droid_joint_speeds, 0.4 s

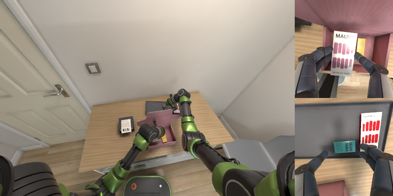R joints 6 31 65 41 -92 83, 682 -207 65, 15 0 -99, 2 -100 0, 79, tips 0 -48 145, 12 47 147, -12 47 147. L joints -41 -3 119 13 -74 135, 425 -61 117, 32 6 -95, 17 -99 -1, 50, tips 0 33 145, 12 -34 147, -12 -35 146. Torso joints 629. Base. Camera 113 -2 853, 67 -1 -75, -1 -100 0

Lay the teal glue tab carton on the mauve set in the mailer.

[0.00, 0.00, 0.00, 0.00, 0.00, 0.00, 0.38, 0.000, 0.000, 0.000, 0.000, 0.000, 0.000, 0.000, 0.000, 0.000, -0.01, 0.01, -0.01, 0.00, 0.01, 0.00, 0.72, 0.000, 0.000, 0.000, 0.000, 0.000, 0.000, 0.000, 0.000, 0.000, 0.000, 0.000, 0.000, 0.000]
